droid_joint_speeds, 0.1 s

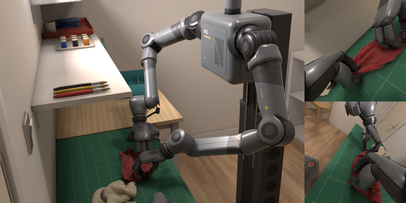R joints 47 58 -94 110 59 -20 -8, 412 -85 796, -2 0 -100, 21 98 0, 17, tips 18 35 121, 25 66 123, 6 72 124, -15 69 121. L joints 4 41 -58 101 -27 -33 70, 466 82 800, 23 -10 -97, -90 36 -26, 7, tips 18 -39 120, 25 -60 122, 6 -65 123, -14 -62 121. Torso joints 757. Base. Camera 732 1206 1581, -25 -89 -38, -95 29 -6

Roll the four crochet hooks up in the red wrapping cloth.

[-0.01, -0.01, 0.02, 0.01, -0.03, -0.02, 0.03, 0.92, 0.000, 0.000, 0.000, -0.002, -0.014, 0.000, 0.000, -0.020, 0.003, 0.001, -0.018, 0.000, -0.01, 0.02, 0.00, 0.04, 0.00, -0.02, 0.00, 1.00, -0.007, -0.014, -0.003, -0.002, 0.011, 0.001, 0.000, 0.018, -0.006, 0.000, 0.000, 0.000, 0.000, 0.000, 0.000, 0.00]
